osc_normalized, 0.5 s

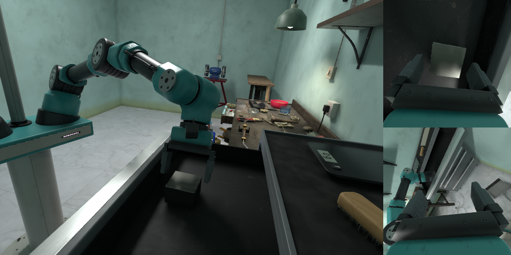R 439 -275 267, 90 8 -44, -24 -74 -63, 94. L 858 15 61, 12 -41 -91, -96 -28 0, 94. Camera 1074 -344 329, -47 81 -34, 85 52 7

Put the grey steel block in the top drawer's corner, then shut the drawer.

[0.000, 0.000, 0.000, 0.000, 0.000, 0.000, -1.00, 0.023, -0.070, -0.154, 0.000, 0.000, 0.000, -1.00]
